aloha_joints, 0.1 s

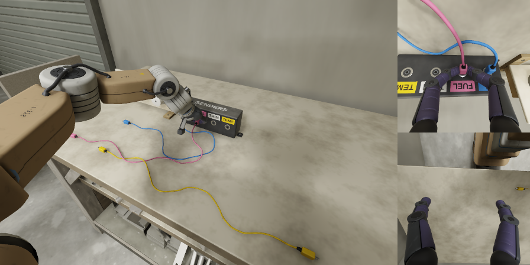R joints 155 44 -139 109 -81 40 48, 337 -382 218, 0 0 -100, 0 100 0, 126, tips 0 -74 146, 0 74 147. L joints 91 35 -101 67 -47 -21 34, 650 346 55, 66 8 -75, -11 99 0, 9, tips 0 12 145, 0 -14 146. Torso joints 546. Base. Head 28 38. Camera 93 41 493, 69 37 -62, 47 -88 0
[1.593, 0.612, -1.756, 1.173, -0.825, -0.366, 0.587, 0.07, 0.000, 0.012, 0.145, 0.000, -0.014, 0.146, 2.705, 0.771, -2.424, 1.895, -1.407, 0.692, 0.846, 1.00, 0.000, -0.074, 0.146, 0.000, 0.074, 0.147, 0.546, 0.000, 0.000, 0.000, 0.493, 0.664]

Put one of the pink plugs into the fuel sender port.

[1.586, 0.586, -1.759, 1.115, -0.807, -0.344, 0.565, 0.00, 0.000, -0.012, 0.131, 0.000, 0.023, 0.122, 2.700, 0.768, -2.425, 1.889, -1.405, 0.692, 0.843, 1.00, 0.000, -0.074, 0.146, 0.000, 0.074, 0.147, 0.546, 0.000, 0.000, 0.000, 0.493, 0.664]
